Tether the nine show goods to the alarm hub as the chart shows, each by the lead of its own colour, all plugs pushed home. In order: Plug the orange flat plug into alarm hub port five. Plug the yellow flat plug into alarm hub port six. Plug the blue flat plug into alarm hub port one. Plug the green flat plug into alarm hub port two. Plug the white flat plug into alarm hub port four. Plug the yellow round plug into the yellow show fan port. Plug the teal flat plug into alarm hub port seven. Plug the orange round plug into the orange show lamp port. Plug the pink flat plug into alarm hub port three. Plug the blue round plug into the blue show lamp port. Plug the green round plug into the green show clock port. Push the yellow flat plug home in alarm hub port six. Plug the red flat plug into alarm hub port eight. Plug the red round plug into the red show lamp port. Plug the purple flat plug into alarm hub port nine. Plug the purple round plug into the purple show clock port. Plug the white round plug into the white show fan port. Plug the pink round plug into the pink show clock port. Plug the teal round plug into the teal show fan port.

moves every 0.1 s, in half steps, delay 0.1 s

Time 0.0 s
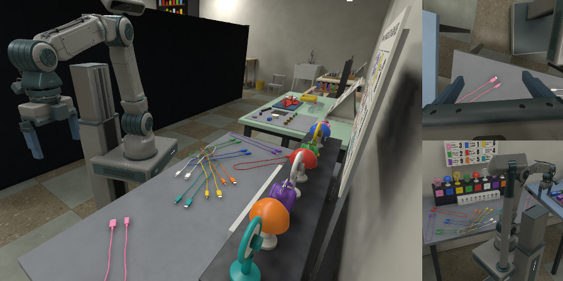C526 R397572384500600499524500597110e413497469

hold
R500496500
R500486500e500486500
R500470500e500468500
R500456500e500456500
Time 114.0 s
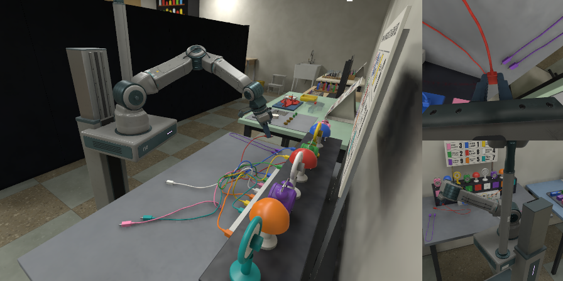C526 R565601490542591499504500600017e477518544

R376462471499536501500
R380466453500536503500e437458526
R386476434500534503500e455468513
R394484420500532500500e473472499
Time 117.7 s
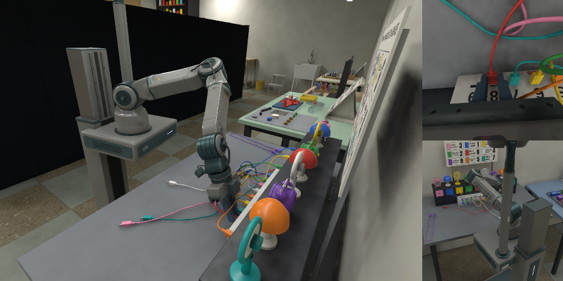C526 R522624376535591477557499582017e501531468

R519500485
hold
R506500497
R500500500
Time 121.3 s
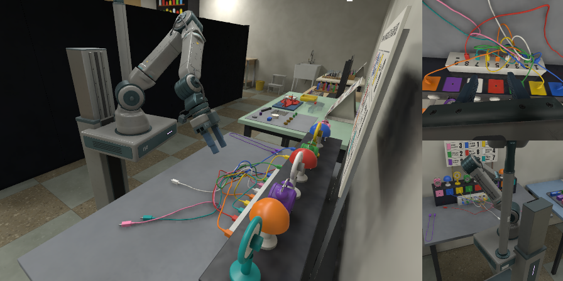C526 R512585415551580469544507590055e474489506

R610508532481488488500e487488488
R609508548486492489500e487486488
R604510565490494490500e486484489
R596512582494494495500e486484489
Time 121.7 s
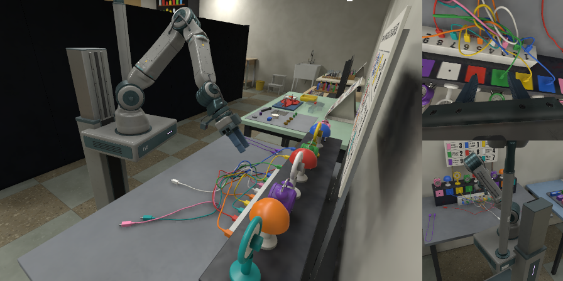C526 R535587423560571464538514592055e472487503

R585512599500496500500e483484489
R571510614506496503500e480484492
R558508626511494505500e480486492
R545506630514492508500e480484492
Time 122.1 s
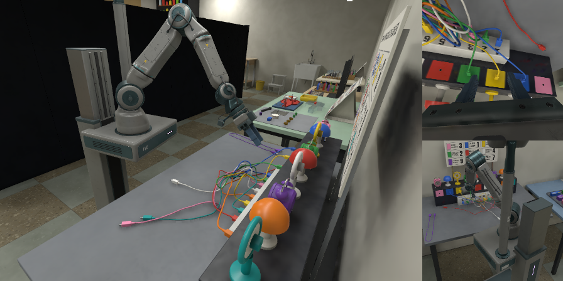C526 R551590444561572467535514593055e469484501

R534504631516490509500
R522502622517488511500
R515498610516488509500
R507494586514492508500
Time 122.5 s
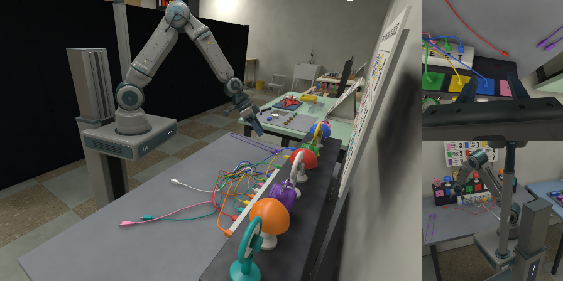C526 R558590473557580481526504596055e465481500

R502496562511494505500e493494496
R501498534
R502500513503498500500
hold
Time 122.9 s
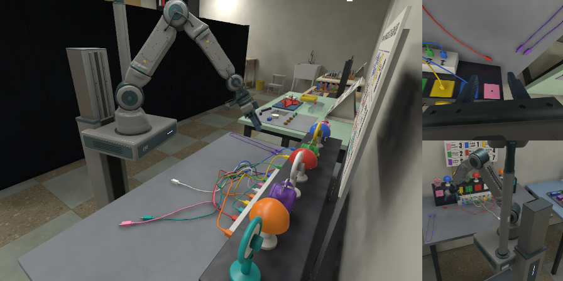C526 R558589482556582486523500597055e464480500

R500498497
hold
hold
R517520494
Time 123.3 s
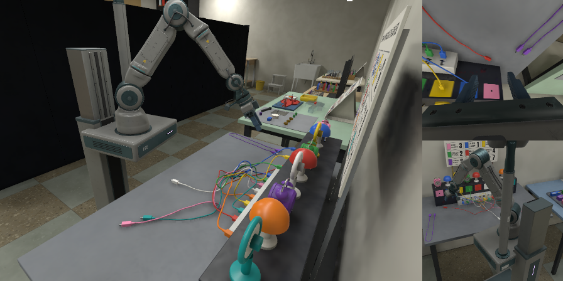C526 R558589482556582487523500597055e463480500

R535544486
R560574477
R576590472500498500500
R583602468
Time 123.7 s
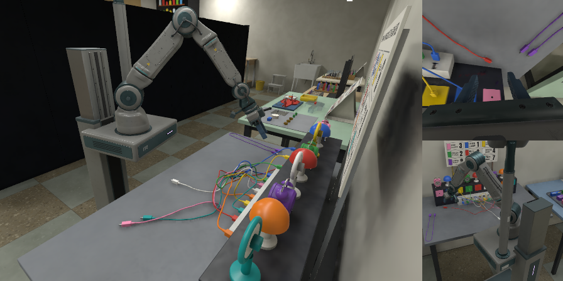C526 R569603478556582487523500597055e478490497

R581598469
R566580474500500500500
R546556483
R524528489
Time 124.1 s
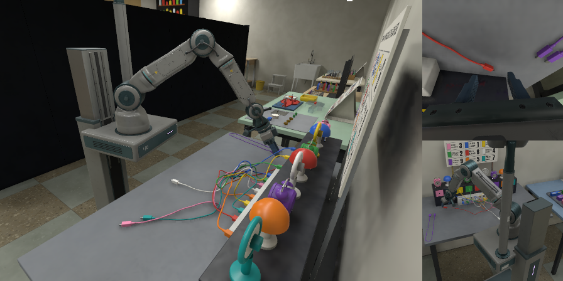C526 R583620473555582487523500597055e492507492

R508510497
hold
hold
R497508506500496500495
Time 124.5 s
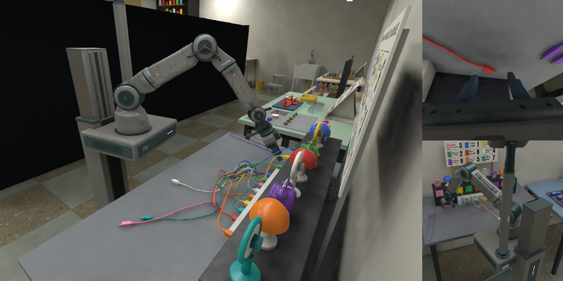C526 R584621473556582487523500597055e493509491

R495516509501492499500
R510524495
R528528479500498500500
R537530472
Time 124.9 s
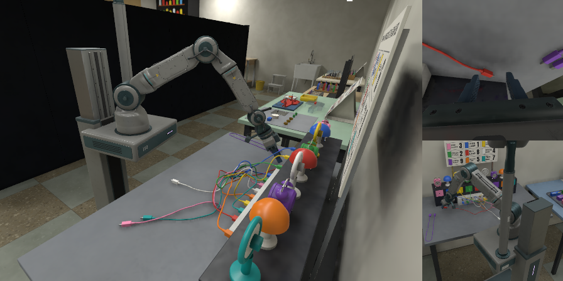C526 R587625472556582489519500598050e495513487

R533526476
R522520485
R511516494
R501510499
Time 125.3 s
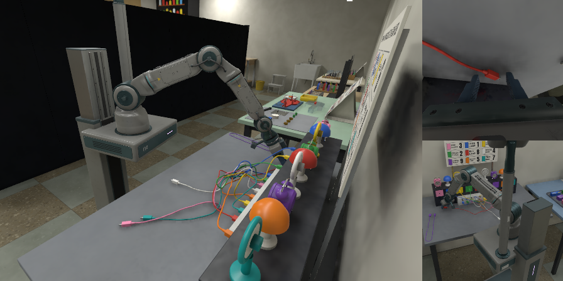C526 R592630469556582489519500598050e498518484

hold
hold
R500500500500500500460
R500500500500500500460
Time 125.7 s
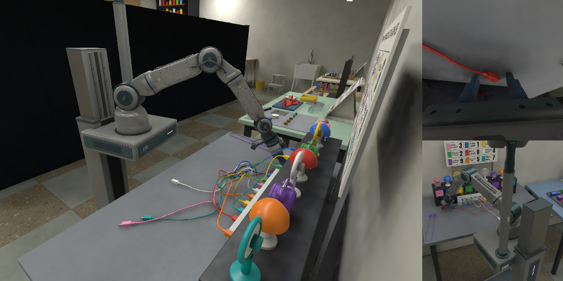C526 R592630469556582489519500598036e499519484

R500500497500500500463
hold
hold
hold
R500500500500500500515
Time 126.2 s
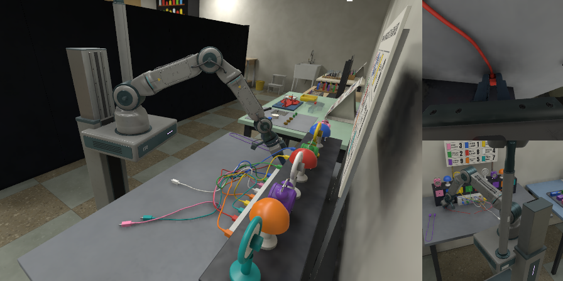C526 R592630468556582489519500598012e499519484

R500500500500500500506
hold
hold
R506500500
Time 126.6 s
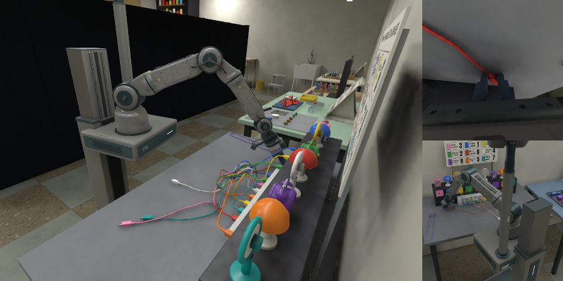C526 R592630468556582489519500598018e499519484

R517500497
R518500495
R511500497
hold
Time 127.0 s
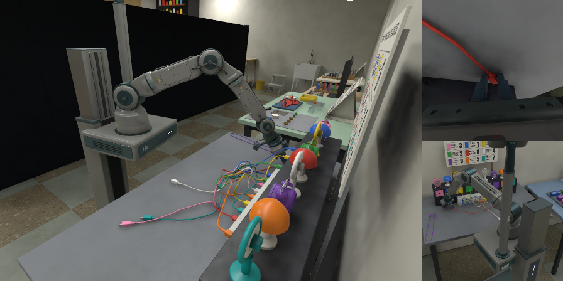C526 R594630468556582489519500598018e499521483

hold
R499500501500500500491
R499500501500500500491
R500500500500500500491
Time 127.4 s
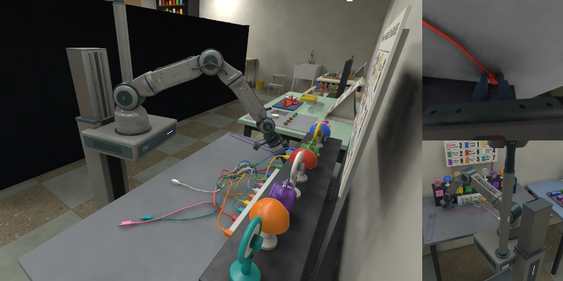C526 R594630468556582489519500598018e499521483

hold
hold
hold
R500500500500500500494
R500500500500500500494
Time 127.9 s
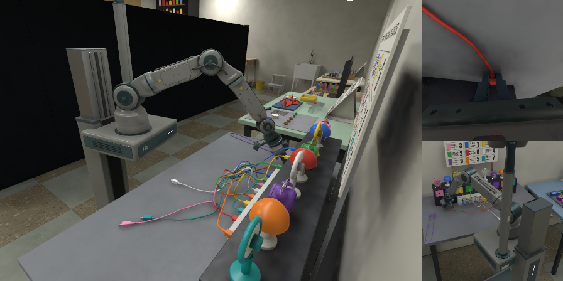C526 R594630468556582489519500598012e499521483

R500500500500500500494
hold
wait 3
R481492512500502500500
R460482525500504503500
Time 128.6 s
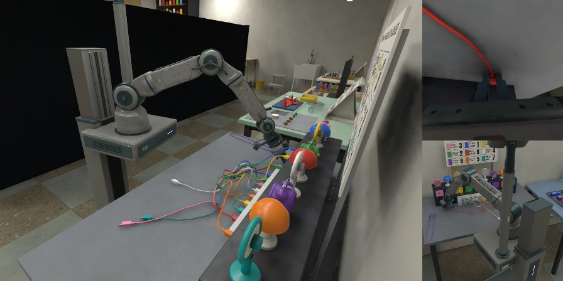C526 R593630468556582489520500598012e499520484

R442470536500508503500
R432464540500510503500
R425456539500510503500
R423444535500512503500
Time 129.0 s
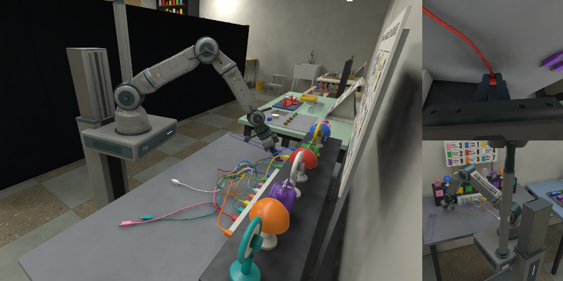C526 R581624475555583486525500597012e494511493

R430422522500514500500
R437402506500516500500
R440388488499518501500
R441388472499520501500
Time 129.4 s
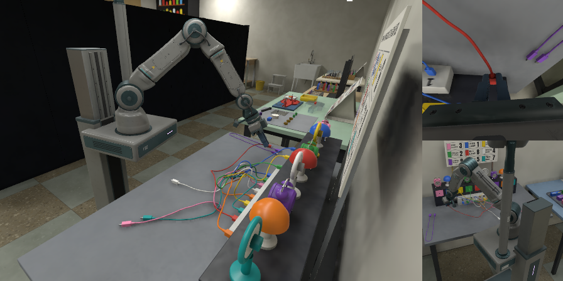C526 R567607479553583481534500594012e481496504

R439402448500520500500
R434424421500516500500
R435452397500512503500
R439476384500510503500
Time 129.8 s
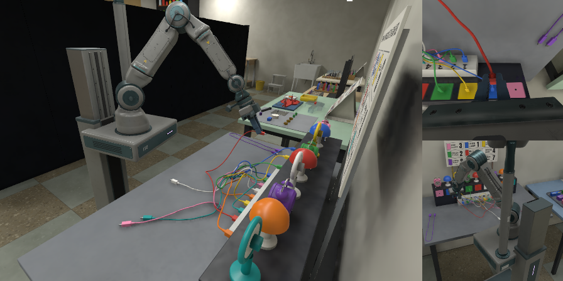C526 R554589466550583475545500589012e465482503

R441490381500510500500
R441492379500510500500
R440492380500508500500
R441494382500508500500
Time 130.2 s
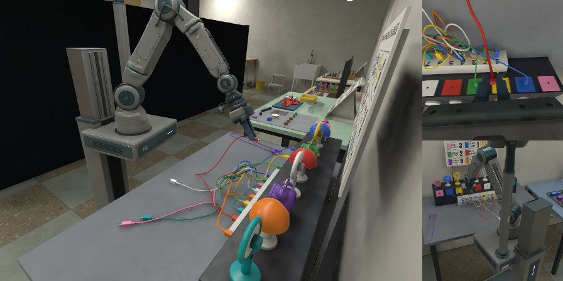C526 R542586441548583471551500586012e459476488

R447498381500508500500
R458504384500506500500
R485520393500504500500
R513538405
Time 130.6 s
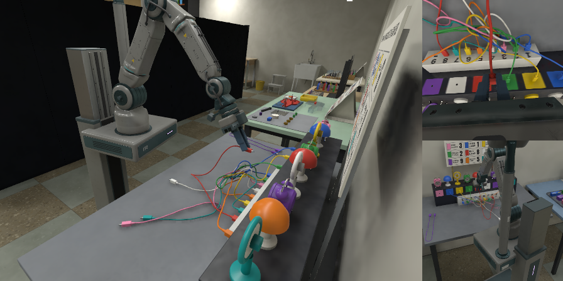C526 R532587414546583469556500583012e454476466

R537548425500502500500
R548548441
R548540458
R542532470
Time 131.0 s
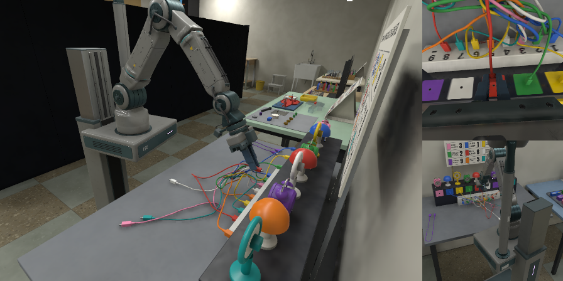C526 R541597401546583469556500583012e463486454

R525518485
hold
hold
hold
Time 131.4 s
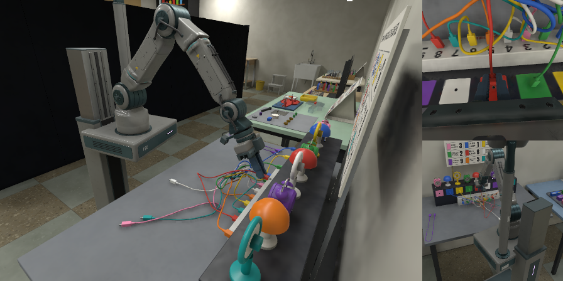C526 R545599399546583469556500583012e466489452

R508500494
R515498487501498501500
R518498484
R515498487
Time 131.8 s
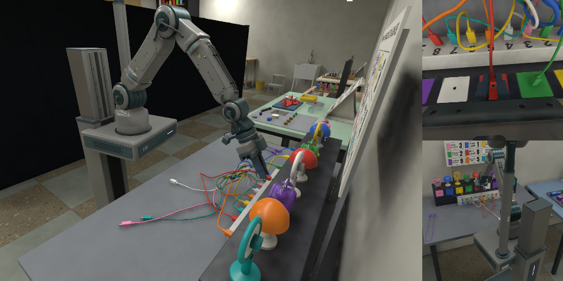C526 R547599398546584470556500583012e467490451

R518498487
R521500487
R518500487499500499500
hold
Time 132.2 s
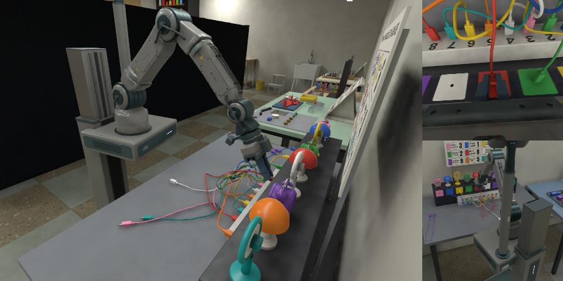C526 R549599396545584470556500583012e468492449

R501500499
R494500503
hold
hold
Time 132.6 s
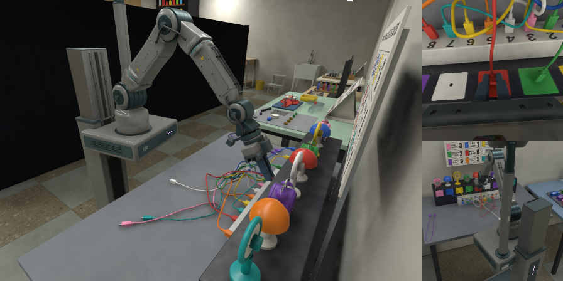C526 R550599395546583469556500583012e468492450

R500498500
R506498497
R507500496
R510500493
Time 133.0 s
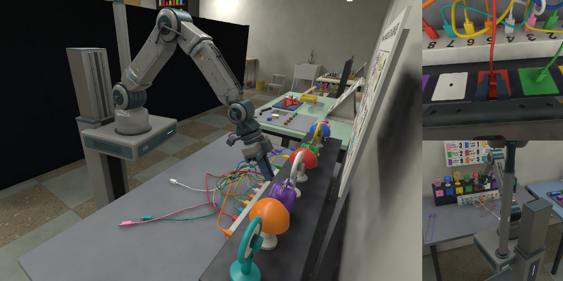C526 R550599395545584470556500583012e469492450

hold
R508500494
R503500497
R499500501
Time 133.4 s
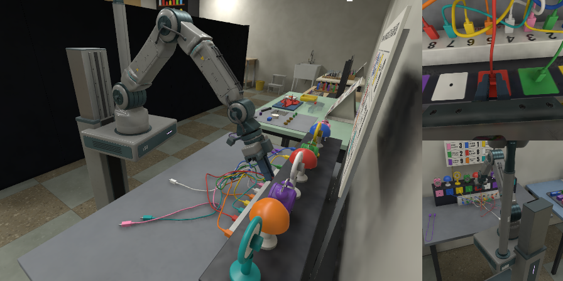C526 R550599395545584470556500583012e469492449

R497500503
hold
hold
R499500501500500500514
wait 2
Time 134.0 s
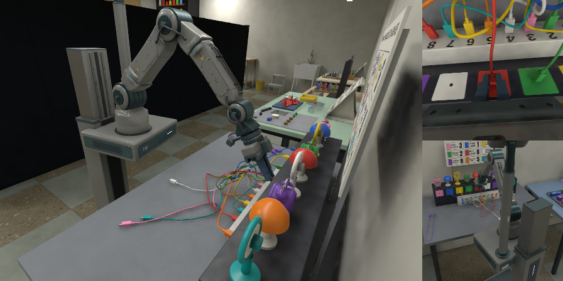C526 R550599395546583469556500583012e469492450

hold
hold
R499498501
hold
hold
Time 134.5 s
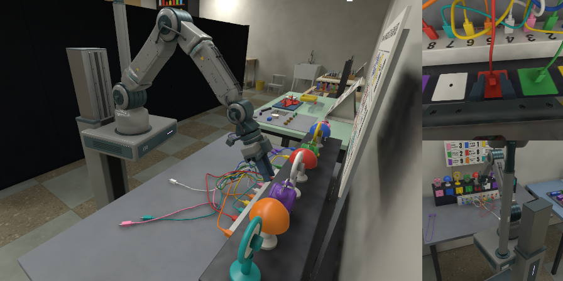C526 R550599396546583469556500583026e468492450

R495490506
R486472515
R481456537501502501500
R479450569503502503500
